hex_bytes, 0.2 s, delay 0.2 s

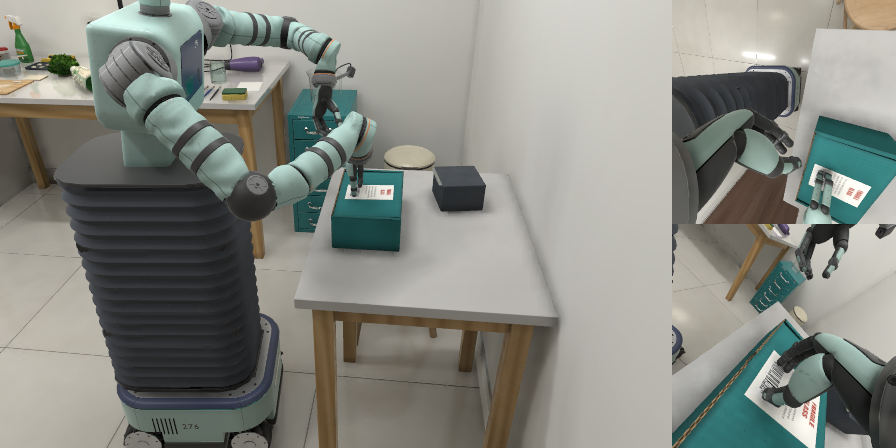R 38 585 1157, 1 100 0, 13 0 99, 34, tips 13 16 105, 18 63 105, 4 62 105. L -9 495 1307, 47 59 -66, 66 -73 -18, 15, tips 13 -25 105, 18 -53 105, 3 -53 105. Base. Camera 1420, -1 51 86, 100 1 0

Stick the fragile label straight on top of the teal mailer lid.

7FF8007AD8008008008CC8037D98008018268007FF82E80C800800800800800800C9E7FF8188008037E67FE8027DA7FF800800800
